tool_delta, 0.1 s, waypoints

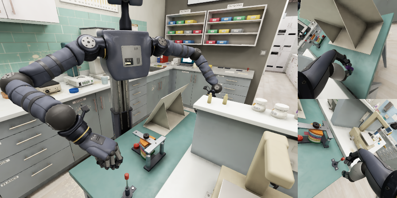R -137 394 349, 1 100 0, 100 -1 -1, 23, tips 15 28 124, 23 66 125, 6 66 125, -10 40 66, -21 39 60. L 395 519 946, 1 100 0, 96 -1 28, 6, tips 16 -36 123, 24 -57 125, 7 -57 125, -10 -42 57, -22 -41 52. Base. Camera 566, 0 39 92, 100 -1 0

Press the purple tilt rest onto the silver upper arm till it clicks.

R500500501500500500501t500500500i500500500m500500500r500500500l500500500 L464447485500500491494t502475489i497515494m498514493r500498499l501501500
